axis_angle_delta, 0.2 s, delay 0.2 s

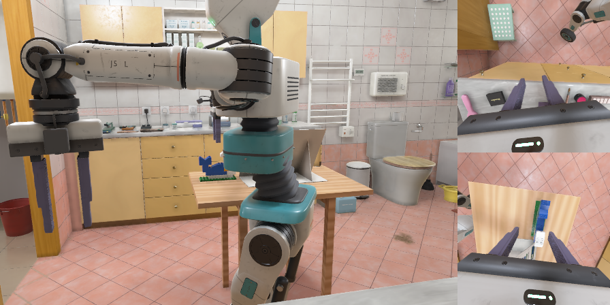R 413 -467 220, 0 0 -100, 53 -85 0, 80. L 168 661 261, 0 0 -100, -71 -70 0, 46. Base. Camera -278 1032 475, 38 -90 -19, -92 -38 -1

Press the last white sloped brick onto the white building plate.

right position: 0.6 0.8 -1.2; rotation: 0.91 -0.38 0.16 0.2
left position: 0.0 0.0 0.0; rotation: -0.17 -0.98 0.04 0.1
